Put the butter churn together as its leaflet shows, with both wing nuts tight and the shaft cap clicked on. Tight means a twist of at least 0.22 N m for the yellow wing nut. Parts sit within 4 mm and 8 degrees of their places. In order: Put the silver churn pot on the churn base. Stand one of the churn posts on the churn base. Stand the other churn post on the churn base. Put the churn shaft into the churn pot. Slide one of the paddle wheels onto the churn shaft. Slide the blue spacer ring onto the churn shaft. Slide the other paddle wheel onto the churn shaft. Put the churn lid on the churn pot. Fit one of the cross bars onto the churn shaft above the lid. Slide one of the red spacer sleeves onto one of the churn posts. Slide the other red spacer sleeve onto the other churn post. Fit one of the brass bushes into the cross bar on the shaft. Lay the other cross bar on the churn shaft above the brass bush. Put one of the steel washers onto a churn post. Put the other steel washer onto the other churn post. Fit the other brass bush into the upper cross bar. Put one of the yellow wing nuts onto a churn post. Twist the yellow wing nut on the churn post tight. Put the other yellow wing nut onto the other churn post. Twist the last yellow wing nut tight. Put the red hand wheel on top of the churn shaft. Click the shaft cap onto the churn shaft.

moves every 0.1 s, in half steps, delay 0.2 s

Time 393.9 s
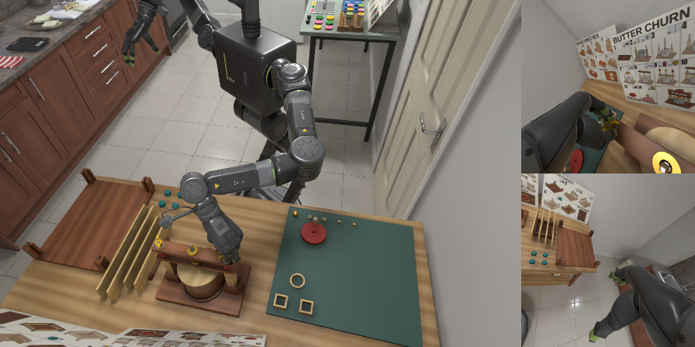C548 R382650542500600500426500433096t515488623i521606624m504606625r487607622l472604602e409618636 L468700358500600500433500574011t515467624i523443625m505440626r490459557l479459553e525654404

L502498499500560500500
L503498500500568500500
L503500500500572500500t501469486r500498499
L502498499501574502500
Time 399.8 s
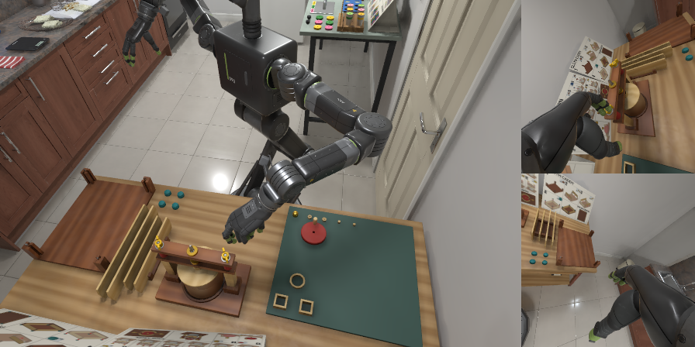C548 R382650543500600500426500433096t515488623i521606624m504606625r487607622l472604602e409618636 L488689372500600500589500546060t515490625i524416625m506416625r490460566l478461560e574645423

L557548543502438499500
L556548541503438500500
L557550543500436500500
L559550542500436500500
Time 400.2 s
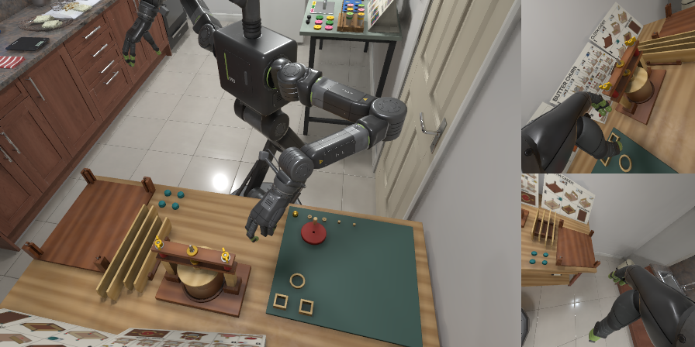C548 R382650543500600500426500433096t515488623i521606624m504606625r487607622l472604602e409618636 L498697379500600500566500575060t515490625i524416625m506416625r490460566l478461560e584642434

L558550540500436500500
L558550540502438499500
L556548541500438500500e510504515
L558550540500436500500e505502507
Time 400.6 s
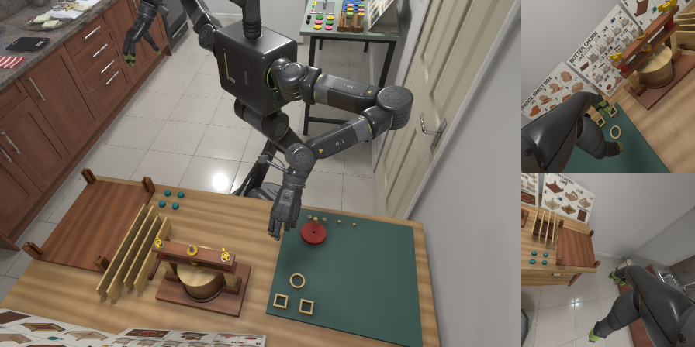C548 R382650543500600500426500433096t515488623i521606624m504606625r487607622l472604602e409618636 L511708388500600500524500597060t515490625i524416625m506416625r490460566l478461560e588639440

L558550540500436500500e500504500
L559550542502436499500
L556550541502438499500
L556550541502438499500
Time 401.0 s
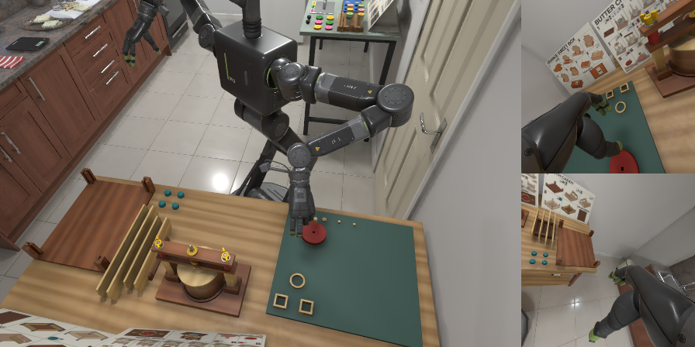C548 R382650543500600500426500433096t515488623i521606624m504606625r487607622l472604602e409618636 L521717396500600499487501599060t515490625i524416625m506416625r490460566l478461560e589640440

L555550539502440499500
L553548536500444500500
L542546529500454500500
L526542519500470500500
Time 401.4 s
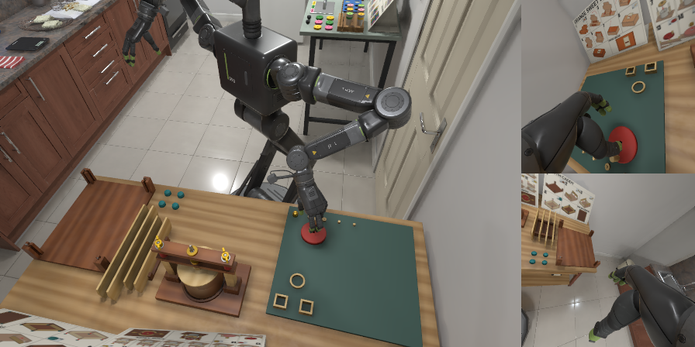C548 R382650543500600500426500433096t515488623i521606624m504606625r487607622l472604602e409618636 L534728405500600500444500583060t515490625i524416625m506416625r490460566l478461560e587641437

L511532509502486499500
hold
L500504500
hold
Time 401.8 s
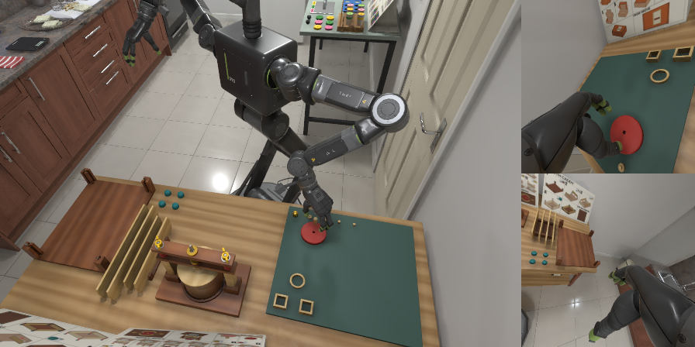C548 R382650543500600500426500433096t515488623i521606624m504606625r487607622l472604602e409618636 L538735407500600500433500574060t515490625i524416625m506416625r490460566l478461560e585642434

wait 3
L496498498
L495498496
hold
hold
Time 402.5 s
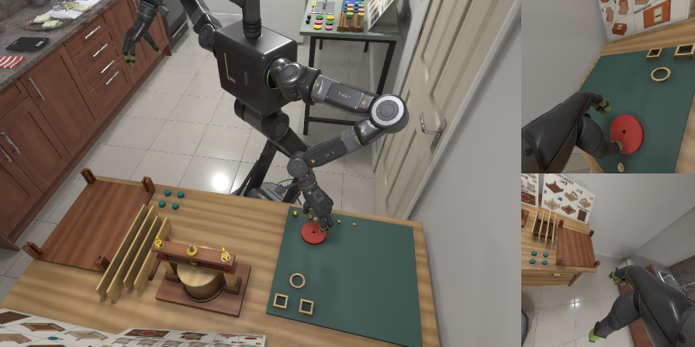C548 R382650543500600500426500433096t515488623i521606624m504606625r487607622l472604602e409618636 L538735407500600500433500575060t515490625i524416625m506416625r490460566l478461560e585643434

hold
Lt500501500i500499500
Lt500505500i499494501m500497500r500500503
Lt500512500i498490501m499490501r499501520l502503511
Lt500518499i497483499m499483500r497479547l500492536
Lt500517498i498485498m498482500r495444551l494463547
Lr498440533l491434530
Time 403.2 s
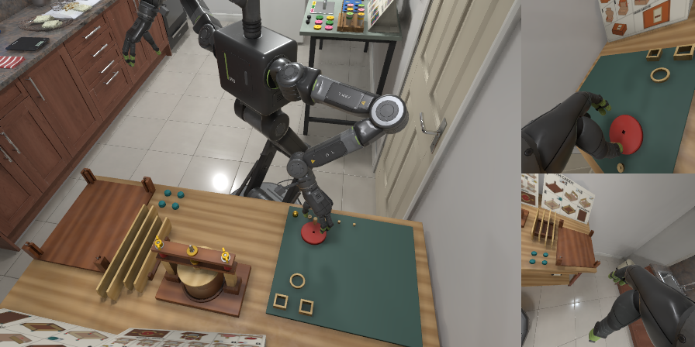C548 R382650543500600500426500433096t515488623i521606624m504606625r487607622l472604602e409618636 L538735407500600500433500575075t515498625i523408626m506409626r490462579l480464566e585643434

Li500496499r500458509l493449510
Lr502480499l499472495
Li500499500r501490499l501489495
Lr500494499
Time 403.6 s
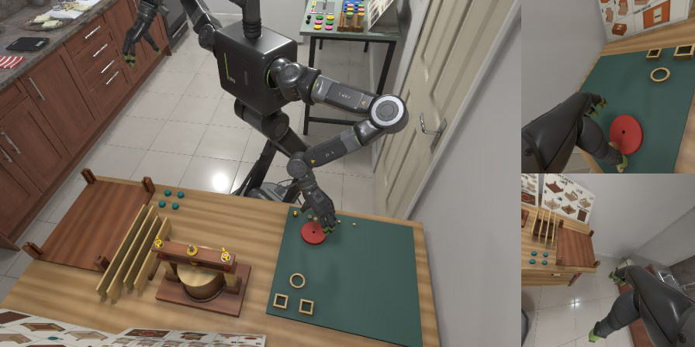C548 R382650543500600500426500433096t515488623i521606624m504606625r487607622l472604602e409618636 L538735407500600500433500575096t515512623i521395624m504394626r487401623l471404607e585643434

hold
hold
L497514500
L498530501500498500500
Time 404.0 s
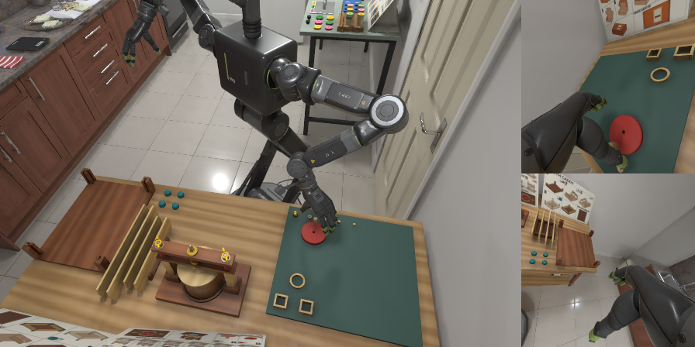C548 R382650543500600500426500433096t515488623i521606624m504606625r487607622l472604602e409618636 L538735407500600500433500575096t515512623i521394624m504394626r488393622l472396602e585643434

L500544500
L499552498
L499556498
L497554500
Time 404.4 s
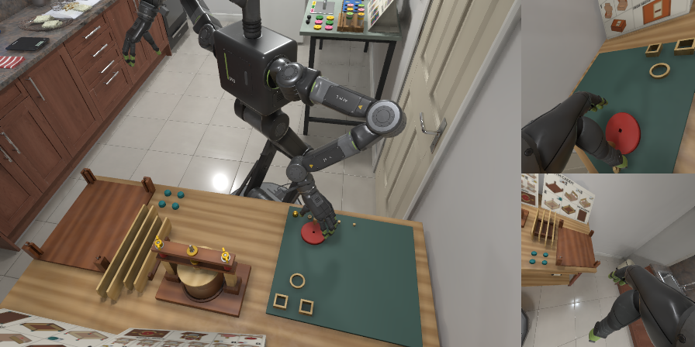C548 R382650543500600500426500433096t515488623i521606624m504606625r487607622l472604602e409618636 L538742407500600500433500574096t515512623i521394624m504394626r488393622l472396602e581645430

L497546500
L497536500
L500520500
hold
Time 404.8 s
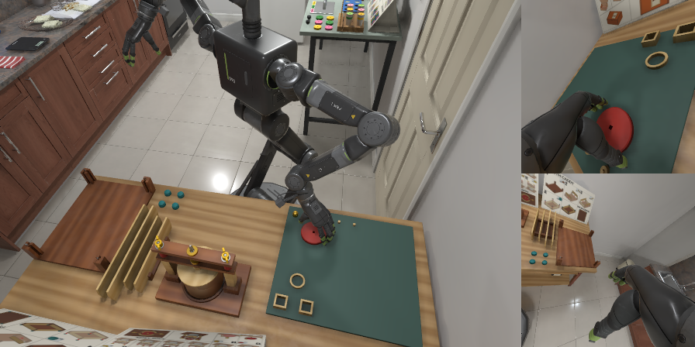C548 R382650543500600500426500433096t515488623i521606624m504606625r487607622l472604602e409618636 L537752407500600500433500574096t515512623i521394624m504394626r488393622l472396602e576649425

L499500498
Lm500499500
hold
Lt500489502i500505502m500505500r500505500l500504502
Lt500484502i500511502m500511500r500511500l500508504
Lt500484501i500511501m500512500r500511500
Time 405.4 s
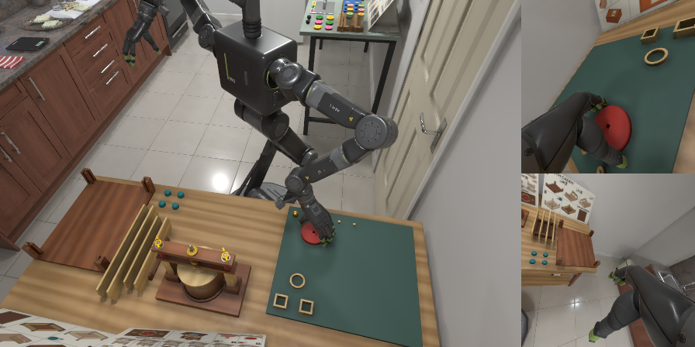C548 R382650543500600500426500433096t515488623i521606624m504606625r487607622l472604602e409618636 L538753407500600500433500574096t515512623i521394624m504394625r488393622l472396602e575650424

Lt500501500i500507500m500512500r500511500
Lt500493501i499501500m500501500r500501500
Lt501478502i499507503m500503501
Lt501462500i499512503m500504501
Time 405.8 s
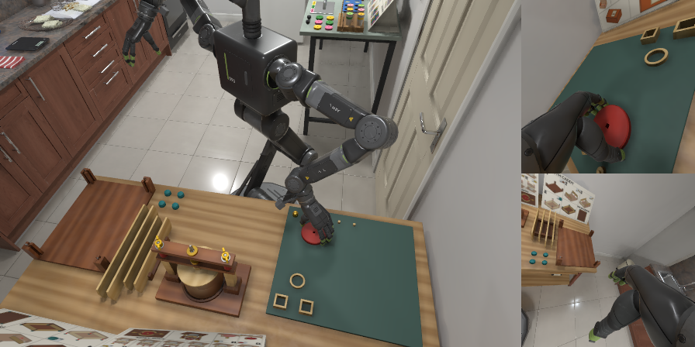C548 R382650543500600500426500433096t515488623i521606624m504606625r487607622l472604602e409618636 L538753407500600500433500574088t515506624i521403625m504403625r488407622l472404606e575650424

Lt501464499i499517503m501509501r500501500
Lt500467498i499520502m501511500r500506500
hold
Lr501507501
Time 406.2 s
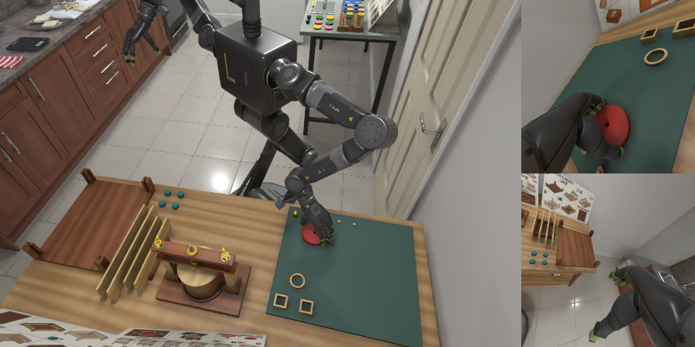C548 R382650543500600500426500433096t515488623i521606624m504606625r487607622l472604602e409618636 L537753407500600500433500574085t515500625i521400626m503399625r487404622l472404606e575650424

Lr501505501
hold
L497496500
L497478500
L494456499500502500500
L483438493500508500500
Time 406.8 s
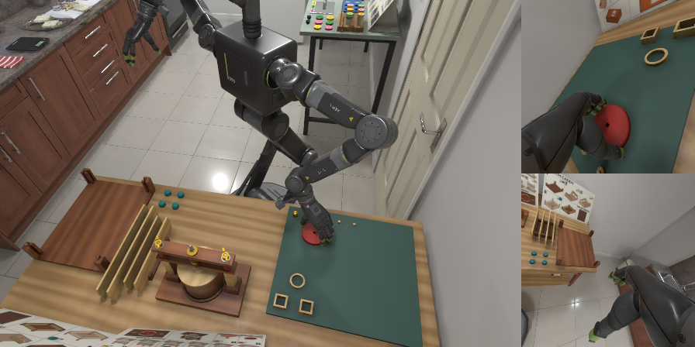C548 R382650543500600500426500433096t515488623i521606624m504606625r487607622l472604602e409618636 L537752407500600500433500574085t515500625i521401626m504400625r487405622l472404606e576649425

L464430484500514500500
L442424473500524500500
L421420465500532500500
L413420461500536500500
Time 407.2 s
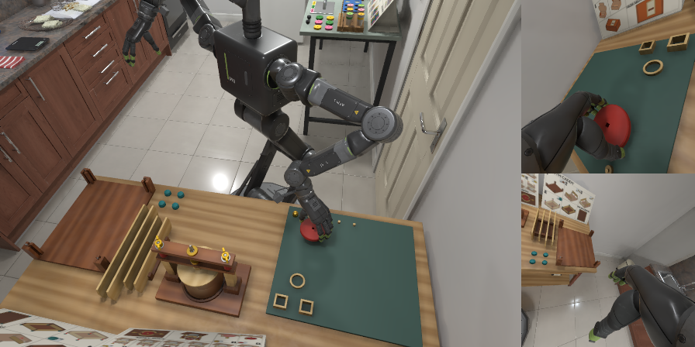C548 R382650543500600500426500433096t515488623i521606624m504606625r487607622l472604602e409618636 L531739404500600500440500580085t515500625i521401626m504400625r487405622l472404606e580646428

L409420459500536500500
L409420459500536500500
L409418459500538500500
L411418460500538500500
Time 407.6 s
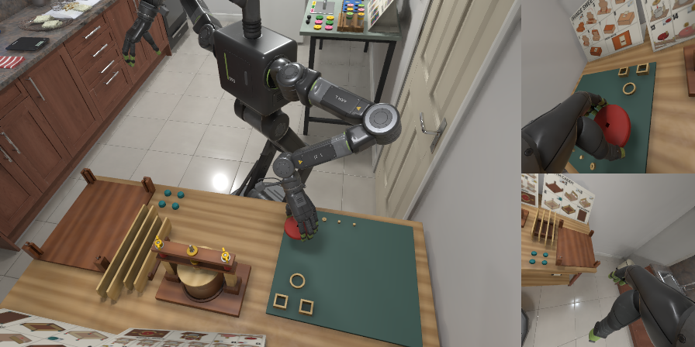C548 R382650543500600500426500433096t515488623i521606624m504606625r487607622l472604602e409618636 L517725398500600500458500591085t515500625i521401626m504400625r487405622l472404606e578646426

L411420460500536500500t499467498
L411420460500536500500
L411420460500536500500
L411418460498538501500e454496466
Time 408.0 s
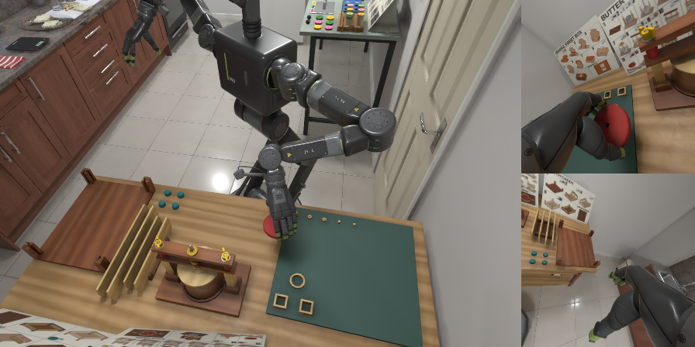C548 R382650543500600500426500433096t515488623i521606624m504606625r487607622l472604602e409618636 L500710390500600500482500598085t515500625i521401626m504400625r487405622l472404606e571648421

L411420460498538501500e449490465
L411426460500536500500e446488465
L411438460500536500500e441488466
L407456458500538500500
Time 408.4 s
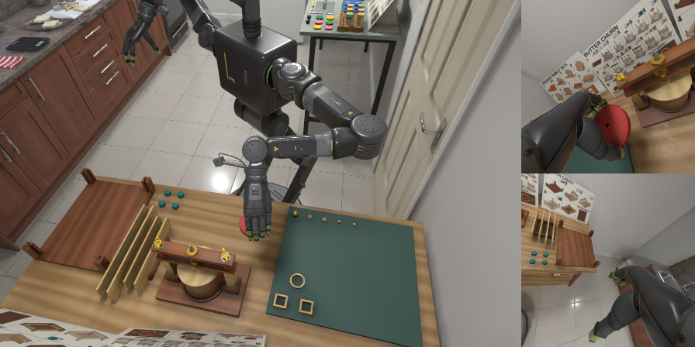C548 R382650543500600500426500433096t515488623i521606624m504606625r487607622l472604602e409617636 L482694382500600500507500600085t515500625i521401626m504400625r487405622l472404606e561646414

L400472456498540501500
L396486454498542501500
L396492454498542501500
L406498457498540501500
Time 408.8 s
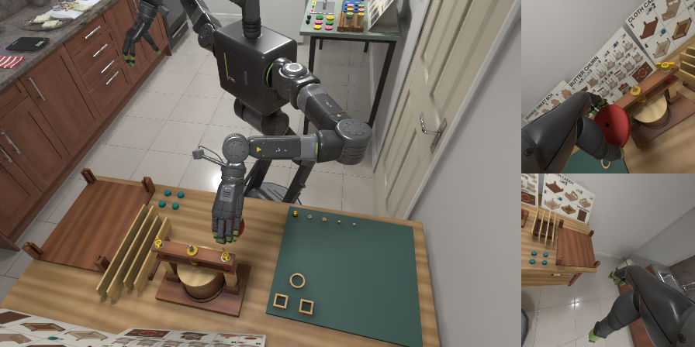C548 R382650543500600500426500433096t515488623i521606624m504606625r487607622l472604602e409618636 L461686373500600500536499593085t515500625i521401626m504400625r487405622l472404606e548645408

L417504463498536501500e437496484
L442516473500524500500
L464522484498514501500
L485518493500506503500
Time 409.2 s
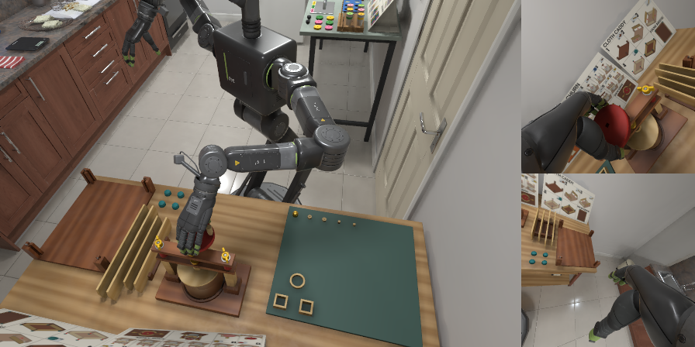C548 R382650542500600500426500433096t515488623i521606624m504606625r487607622l472604602e409618636 L445687365501600500557499582085t515500625i521401626m504400625r487405622l472404606e535645405

hold
hold
hold
hold
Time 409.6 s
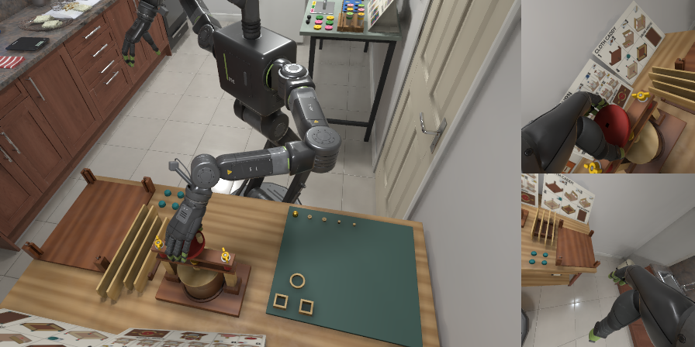C548 R382650542500600500426500433096t515488623i521606624m504606625r487607622l472604602e409618636 L443689364500600500560500580085t515500625i521401626m504400625r487405622l472404606e534646405

hold
hold
L503500500
hold
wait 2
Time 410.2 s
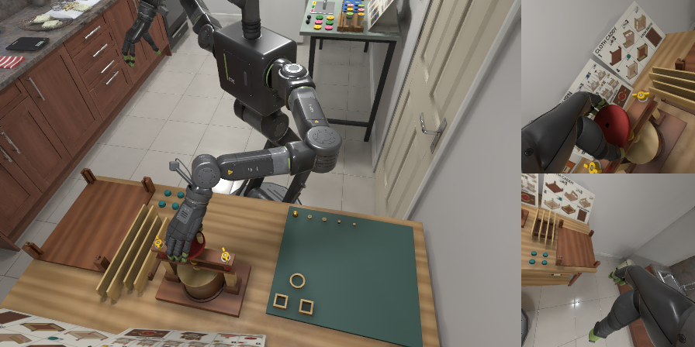C548 R382650542500600500426500433096t515488623i521606624m504606625r487607622l472604602e409618636 L443689364500600500559500580085t515500625i521401626m504400625r487405622l472404606e534646405

hold
L500502503499502498500
L500506503
L498510504500504497500
L500510503
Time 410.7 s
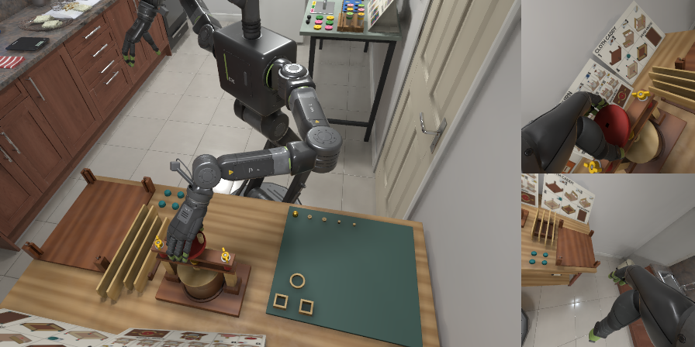C548 R382650542500600500426500433096t515488623i521606624m504606625r487607622l472604602e409618636 L443690365500600500560500580085t515500625i521401626m504400625r487405622l472404606e534646405

L498510501
L500512500
L500510500
L500510500t501467499
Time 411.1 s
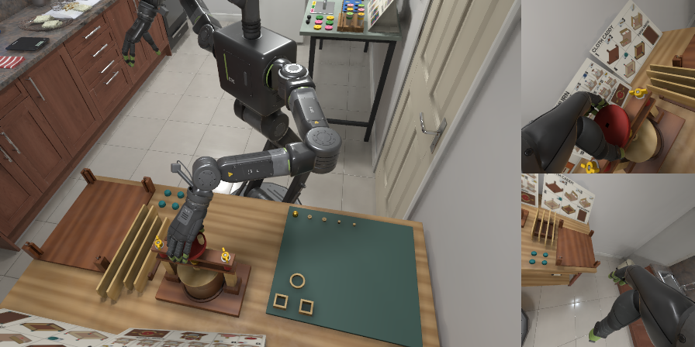C548 R382650542500600500426500433096t515488623i521606624m504606625r487607622l472604602e409618636 L443692365501600500561499579085t515500625i521401626m504400625r487405622l472404606e534647405

L500510500
L500512500
L500510500
L500510500
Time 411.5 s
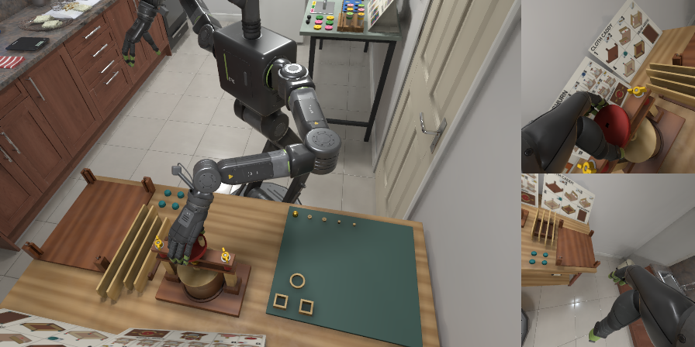C548 R382650542500600500426500433096t515488623i521606624m504606625r487607622l472604602e409618636 L443695365501600500561499579085t515501625i521401626m504400625r487405622l472404606e534648405

L500510500
L500510500
L498510501
L498510501
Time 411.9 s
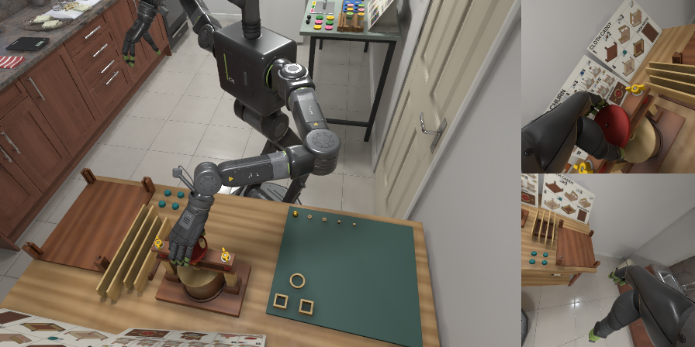C548 R382650542500600500426500433096t515488623i521606624m504606625r487607622l472604602e409618636 L443697365501600500561499579085t515501625i521401626m504400625r487405622l472404606e534649405

hold
hold
hold
L500500500500514500500
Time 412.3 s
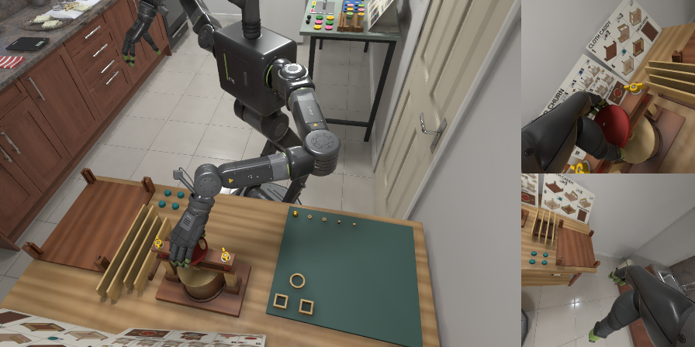C548 R382650542500600500426500433096t515488623i521606624m504606625r487607622l472604602e409618636 L443698365501600500561499579085t515501625i521401626m504400625r487405622l472404606e534649405

L503500500500526500500
L503500500500534500500
L503500500500532500500
L500498500500522500500
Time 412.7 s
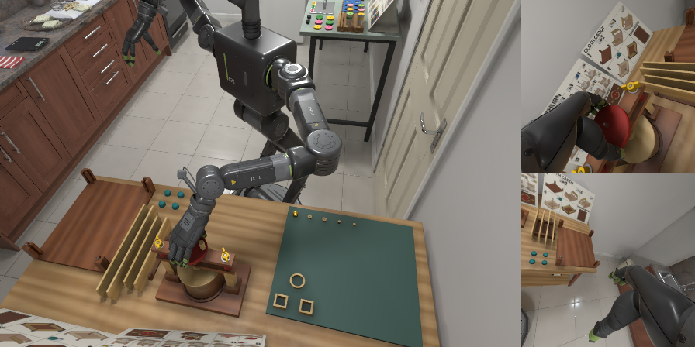C548 R382650543500600500426500433096t515488623i521606624m504606625r487607622l472604602e409618636 L443698365501600500571499570085t515501625i521401626m504400625r487405622l472404606e536650405

hold
hold
hold
L500500500t501483501i499509502m501505501r500503500
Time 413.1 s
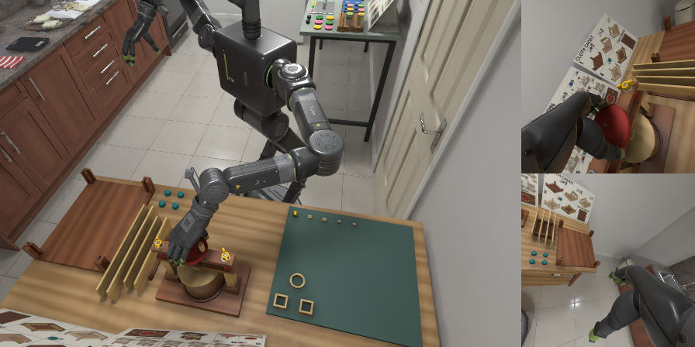C548 R382650542500600500426500433096t515488623i521606624m504606625r487607622l472604602e409618636 L443698365501600500578499563085t515501625i521401626m504400625r487405622l472404606e536650405

Lt501500500i500501500m500501500r500500501
Lt500501500i500499500m500499500r500499500l500499500
Lt499501500i500499500m500498500r500498500l500498499
Lt499501500m500497500r500497500l500497499
Lt500501500i500498500m500497500r500497500l500498499
Lt500507499i500496499m500496500r500491500l500493497
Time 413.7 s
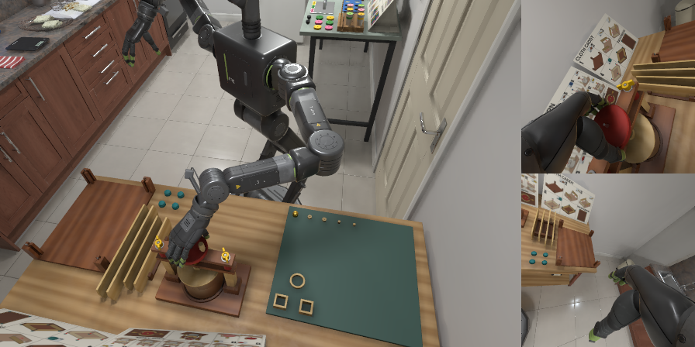C548 R382650543500600500426500433096t515488623i521606624m504606625r487607622l472604602e409618636 L443699365501600500578499563091t515504625i522399625m504398625r487403622l473403606e536650405

Lt500507499i500496499l500493496
Lt500506499r500494499l500494497
hold
hold
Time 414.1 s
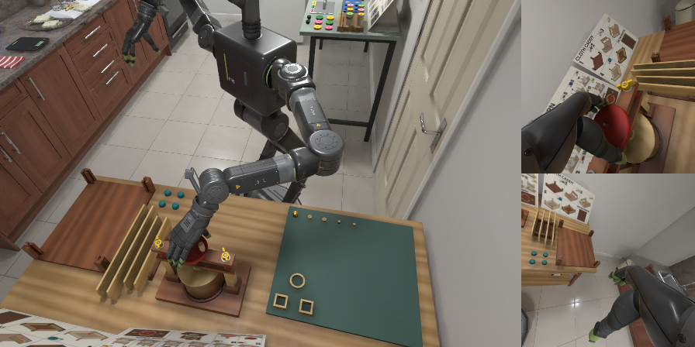C548 R382650542500600500426500433096t515488623i521606624m504606625r487607622l472604602e409618636 L443699365501600500578499563096t515512623i522394624m503394625r487394622l472395602e536650405

Ll500501500
hold
L500498500
hold
L500496500
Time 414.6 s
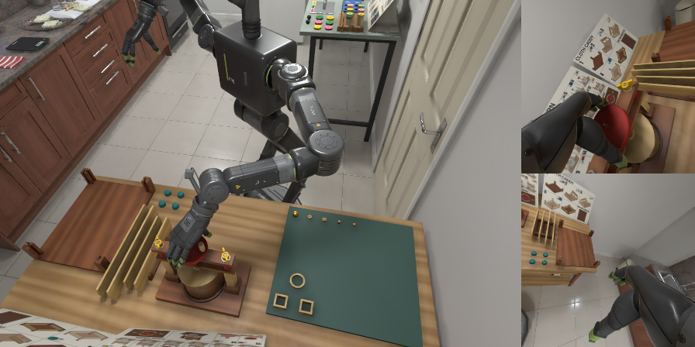C548 R382650542500600500426500433096t515488623i521606624m504606625r487607622l472604602e409618636 L443699365501600500578499563096t515512623i522394624m503394625r487394621l473399604e536650405

L500490500
L500476500
L500458500
L500440500
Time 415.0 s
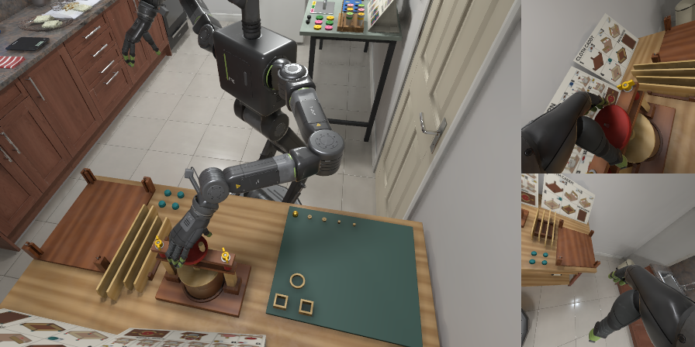C548 R382650542500600500426500433096t515488623i521606624m504606625r487607622l472604602e409618636 L443697365501600500578499563096t515512623i522394624m503394625r487394621l473399604e537649405

L500438500e500474500
L498446501
L498466501
L500484500
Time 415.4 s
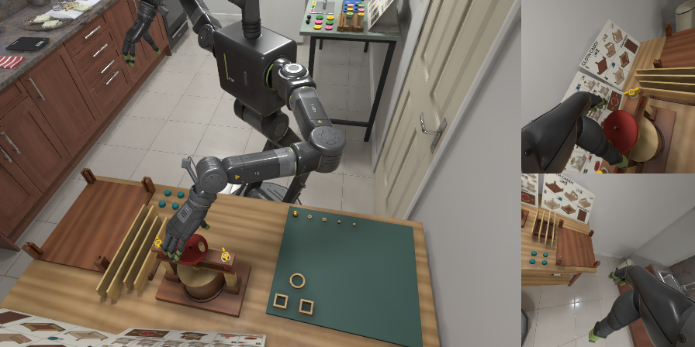C548 R382650543500600500426500433096t515488623i521606624m504606625r487607622l472604602e409618636 L443686365501600499578500563096t515512623i522394624m503394625r487394621l473399604e536645405

hold
hold
hold
hold
Lm501500500r500508501l499498499
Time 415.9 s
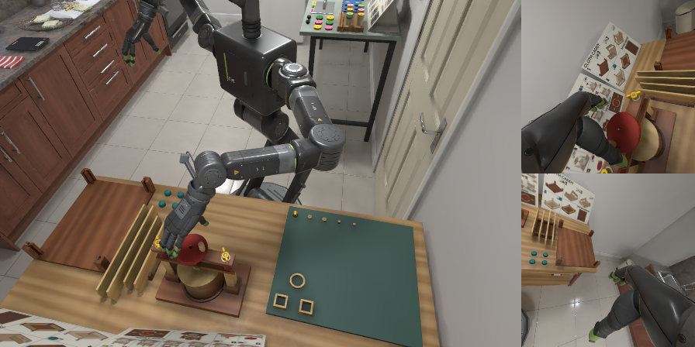C548 R382650542500600500426500433096t515488623i521606624m504606625r487607622l472604602e409618636 L443684365501600500578499563096t515512623i522394624m504394625r487394621l473399604e536645405

Li501500500m502500500r500533497l501518505
Li502500500m502500500r502560474l505549496
Lm502500500r503555449l507561470
Lr503531453l504540452
Ll502513461
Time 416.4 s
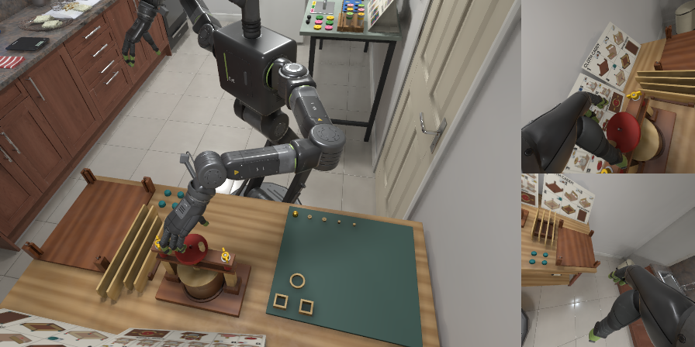C548 R382650542500600500426500433096t515488623i521606624m504606625r487607622l472604602e409618636 L443684365501600500578499563096t515512623i523394624m506394625r490458585l478458589e536645405

Ll501500485
Lr500500498l501500498
L507492503t500495501i500509501m500505500r500499496l500500498
L521480509500498500500t500490501i500514501m500511500
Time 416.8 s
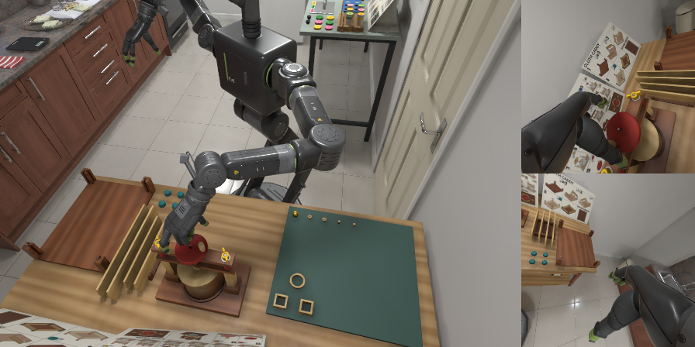C548 R382650542500600500426500433096t515488623i521606624m504606625r487607622l472604602e409618636 L444684365501600500578499563096t515512623i524395624m506394625r490460570l479462563e536645405

L547472518500496500500t500489501i500514501m500512500
L575476530500494500500t500487500i500511500m500512500
L595488541500492500500t500488500i500512500m500512500
L604496549501490502500t500488500i500511500m500512500
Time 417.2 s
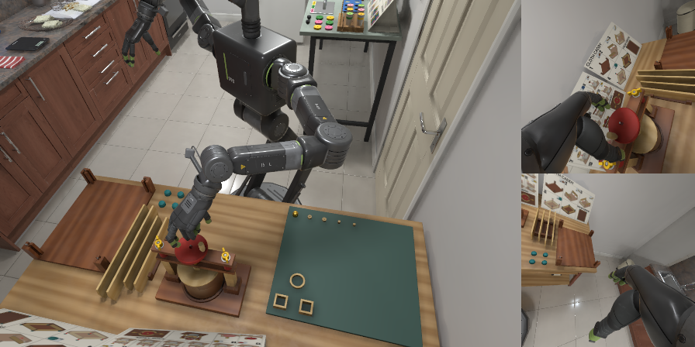C548 R382650542500600500426500433096t515488623i521606624m504606625r487607622l472604602e409618636 L454680370501600499576500565072t515497624i523412626m506408625r490460566l478461560e544644407

L600514552501490502500t500487500i500511500m500512500
L592536550502490499500t500489500m500512500
L585558550502492499500t500490500i500505500m500507500
L581570553502492499500t500498500i500504500m500505500
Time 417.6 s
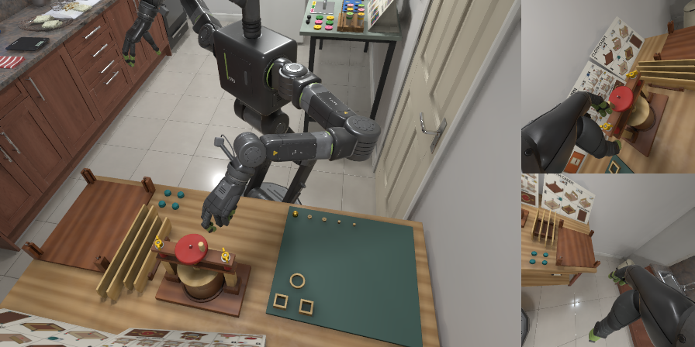C548 R382650543500600500426500433096t515488623i521606624m504606625r487607622l472604602e409618636 L471682378500600499572501570046t515484624i523424626m506422625r490460566l478461560e564645416

L581574555502492499500t500497500m500503500
L578576558502492499500i500503499l501500499e575500567
L574574560502492499500t501490498i500506499m500506498r500500498l501499498e569498569
L574576563501492502500t500498500i500501500m500501500r500500499l501500500e565496574
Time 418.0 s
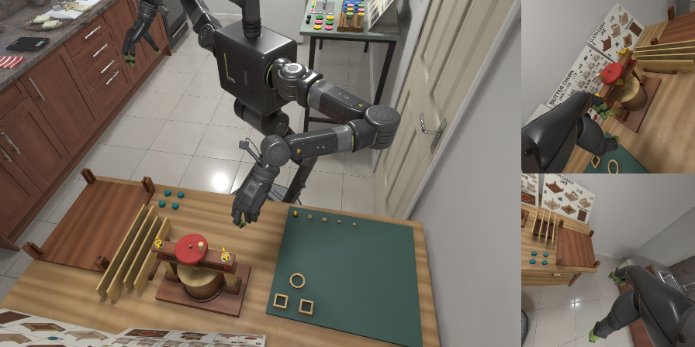C548 R382650543500600500426500433096t515488623i521606624m504606625r487607622l472604602e409618636 L487696389501600499568500574037t515480624i523428625m506427625r490460566l478461560e579646428

L571574565500490500500t500501500i500499500e559490573
L569576566500490500500r500500501l500500501e547488570
L567578570502492499500i500498500e540488567
L565576571502492499500e539494568
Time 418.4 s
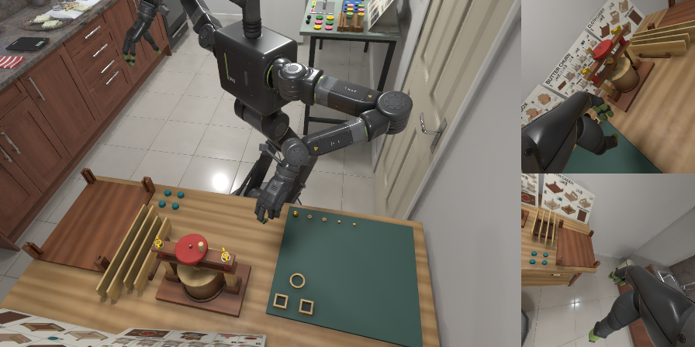C548 R382650543500600500426500433096t515488623i521606624m504606625r487607622l472604602e409618636 L504713404500600499562501578034t515478624i523429625m506429625r490460566l479461560e591644442

L562574574502492499500
L560576575500492500500
L558574574500492500500
L554574572500492500500e527532579
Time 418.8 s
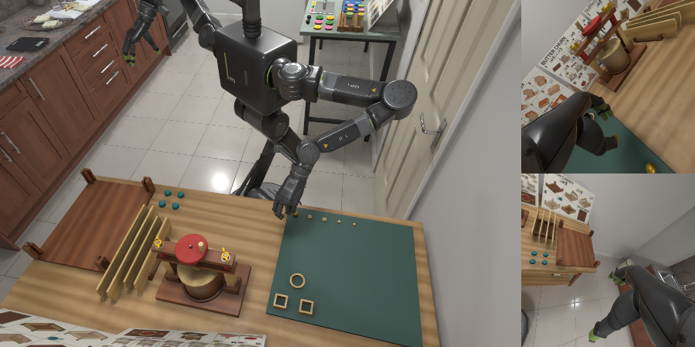C548 R382650543500600500426500433096t515488623i521606624m504606625r487607622l472604602e409618636 L515726417500600500559500581035t515478624i523428625m506429625r490460566l479461560e597644455

L541566562501494502500
L524558541501496502500
L511540519502498499500
hold
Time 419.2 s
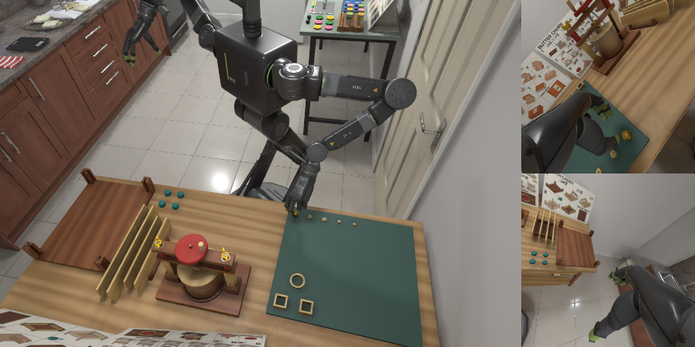C548 R382650543500600500426500433096t515488623i521606624m504606625r487607622l472604602e409618636 L523740429499600499555501584035t515478624i523428625m506429625r490460566l479461560e601651468

L499504498
hold
hold
L505510497499500498500e487472450
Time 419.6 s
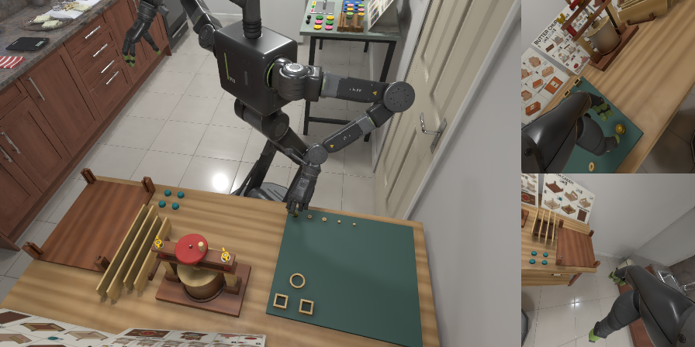C548 R382650543500600500426500433096t515488623i521606624m504606625r487607622l472604602e409618636 L524742429500600500555500584035t515478624i523428625m506429625r490460566l479461560e601652469

L502522496e471454400
L498536497502500499500e455458375
L493542497e448480385
L496538498e450494408
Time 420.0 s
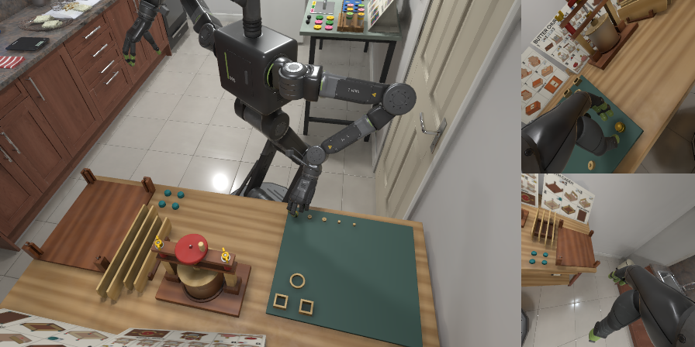C548 R382650543500600500426500433096t515488623i521606624m504606625r487607622l472604602e409618636 L524746429501600500555500584035t515478624i523428625m506429625r490460566l479461560e596646453

L498528501e462498436
L500516500e478502466
L498506501500500500500e491502487
hold
